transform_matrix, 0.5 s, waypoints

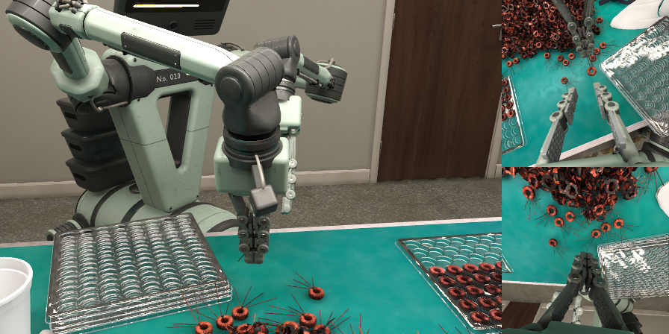R 625 -334 95, -14 20 -97, -83 -56 0, 0. L 582 -238 121, 29 -44 -85, -84 -55 0, 34. Camera 954 -748 408, -59 73 -35, 78 63 0
right matrix: 0.548 -0.825 -0.137 0.625 -0.801 -0.565 0.198 -0.334 -0.241 0.001 -0.970 0.095; gripper: 0.000
left matrix: 0.462 -0.837 0.293 0.582 -0.710 -0.547 -0.444 -0.238 0.532 -0.003 -0.847 0.121; gripper: 0.034

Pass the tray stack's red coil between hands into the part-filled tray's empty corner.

right matrix: 0.534 -0.835 -0.133 0.630 -0.811 -0.550 0.200 -0.310 -0.241 0.001 -0.971 0.097
left matrix: 0.462 -0.837 0.293 0.582 -0.710 -0.547 -0.444 -0.238 0.532 -0.002 -0.847 0.121
